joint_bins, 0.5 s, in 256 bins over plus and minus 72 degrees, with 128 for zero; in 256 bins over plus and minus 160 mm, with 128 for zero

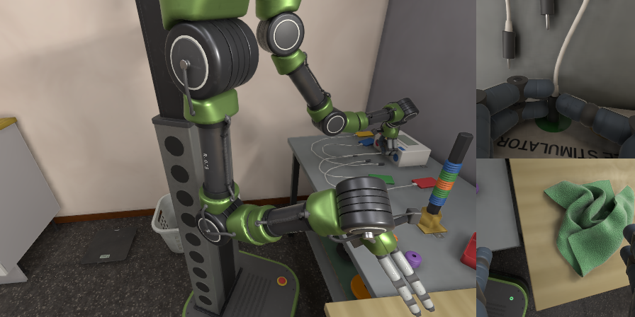R joints 13 -9 136 44 -115 66, 447 -215 173, 55 1 -84, 33 -92 20, 126, tips 0 -75 146, 12 74 147, -12 74 147. L joints 36 28 67 -32 -90 -104, 509 580 26, 2 -13 -99, -41 90 -13, 3, tips 0 9 125, 12 -10 130, -12 -12 132. Torso joints 592. Base. Camera 297 -621 639, -35 79 -50, 92 38 -5

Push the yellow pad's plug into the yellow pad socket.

128 128 128 128 128 128 255 128 128 128 128 128 128 128 128 128 130 122 145 127 119 122 47 128 136 131 128 121 130 128 121 130 128 128 128 128
